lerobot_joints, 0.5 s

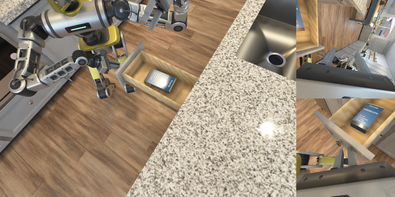R joints 78 18 -91 128 -110 50 13, 229 126 832, -12 69 -72, 98 17 -1, 13. L joints 31 66 43 121 -60 104 94, 288 319 1119, 58 -64 -50, 35 -36 87, 59. Torso joints 272. Camera 741 264 1503, -38 -1 -93, 19 98 -9
{"right_j1.pos": 78.4, "right_j2.pos": 17.7, "right_j3.pos": -90.5, "right_j4.pos": 127.7, "right_j5.pos": -109.8, "right_j6.pos": 50.1, "right_j7.pos": 12.8, "right_grip.pos": 12, "left_j1.pos": 31.1, "left_j2.pos": 66.4, "left_j3.pos": 43.4, "left_j4.pos": 120.7, "left_j5.pos": -59.8, "left_j6.pos": 104.0, "left_j7.pos": 93.6, "left_grip.pos": 54, "t1.pos": 272.3}

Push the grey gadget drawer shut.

{"right_j1.pos": 79.0, "right_j2.pos": 11.0, "right_j3.pos": -89.3, "right_j4.pos": 114.1, "right_j5.pos": -103.0, "right_j6.pos": 49.0, "right_j7.pos": 3.9, "right_grip.pos": 13, "left_j1.pos": 31.1, "left_j2.pos": 66.4, "left_j3.pos": 43.4, "left_j4.pos": 120.6, "left_j5.pos": -59.8, "left_j6.pos": 104.1, "left_j7.pos": 93.5, "left_grip.pos": 54, "t1.pos": 272.2}
